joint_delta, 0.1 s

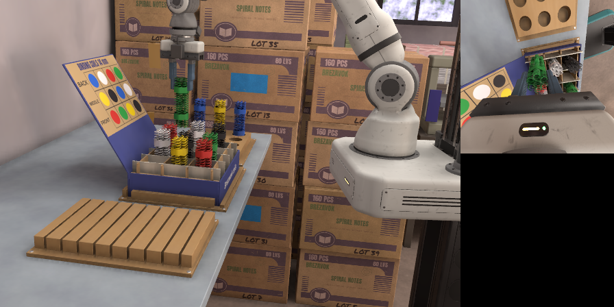R joints 22 28 95 0 57 84, 571 -211 232, 0 0 -100, -96 28 0, 38. Torso joints 544. Base. Camera 458 1178 447, -2 -96 -28, -100 1 4

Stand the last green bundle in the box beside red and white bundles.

R472498502507502479496 B500500500
